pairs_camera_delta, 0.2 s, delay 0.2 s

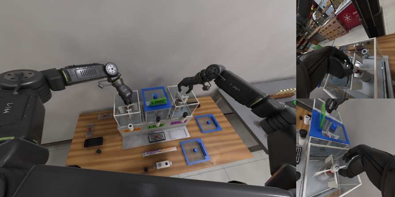R 224 -46 632, -1 62 78, -86 -40 31, 28, tips 13 19 105, 20 60 106, 6 60 105, -8 34 55, -18 33 50. L -132 19 615, 0 62 79, -78 -49 39, 22, tips 14 -22 105, 22 -56 106, 5 -57 105, -9 -34 48, -18 -35 44. Base. Head 5 52. Camera 847, 0 -62 -79

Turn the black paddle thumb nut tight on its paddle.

R: position x=+0 y=+1 z=+0 grip=-1 thumb thumb_x=+1 thumb_y=+0 thumb_z=+0 middle middle_x=+0 middle_y=+0 middle_z=+0 ring ring_x=+0 ring_y=+0 ring_z=+0 little little_x=-1 little_y=+0 little_z=-1 | L: position x=+1 y=+0 z=+0 rotation rx=+0.0 ry=-17.9 rz=-22.5 grip=+6 thumb thumb_x=+0 thumb_y=+3 thumb_z=+0 index index_x=+0 index_y=-4 index_z=+0 middle middle_x=+0 middle_y=-3 middle_z=+0 ring ring_x=+0 ring_y=+0 ring_z=+0 little little_x=+0 little_y=+0 little_z=+0
